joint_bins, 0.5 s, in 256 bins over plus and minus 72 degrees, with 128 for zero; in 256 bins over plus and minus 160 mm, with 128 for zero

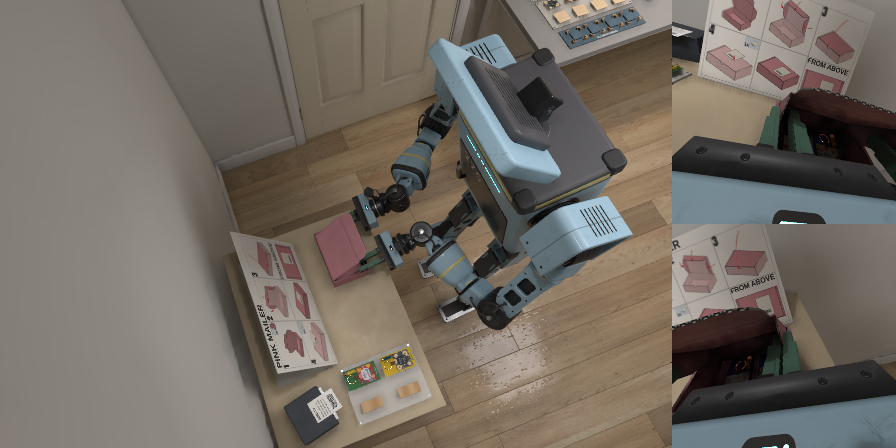R joints 10 19 -40 107 -59 -46 80, 465 -148 81, 98 -3 -20, -4 -100 -6, 1. L joints 32 12 -72 98 -55 -75 88, 449 12 94, 98 4 -21, 6 -100 5, 14. Torso joints 499. Base. Camera 615 459 1576, -9 -38 -92, -93 35 -5

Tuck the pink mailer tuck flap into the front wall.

128 128 128 128 128 128 128 6 128 120 138 158 167 97 88 31 128 128 128 128
